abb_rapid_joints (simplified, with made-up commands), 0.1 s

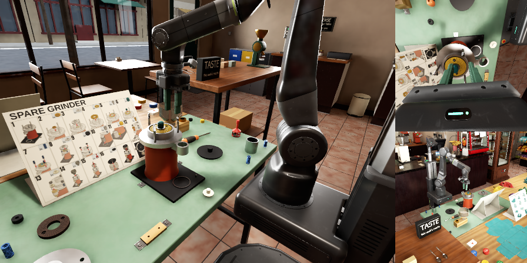R joints -26 18 94 0 67 115, 451 118 265, 0 0 -100, -100 -1 0, 36. Torso joints 407. Base. Camera -53 606 515, 56 -71 -43, -77 -64 5
MoveAbsJ [-25.9,18.2,94.0,0.2,67.5,115.1], v10, fine, tool0;
g_MoveTo 35.9;
Set_torso [407.5];
Set_base [0.0,0.0,0.0];

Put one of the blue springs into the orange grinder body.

MoveAbsJ [-21.5,14.0,101.3,0.1,64.6,110.7], v400, fine, tool0;
Set_base [-0.2,-0.1,0.0];
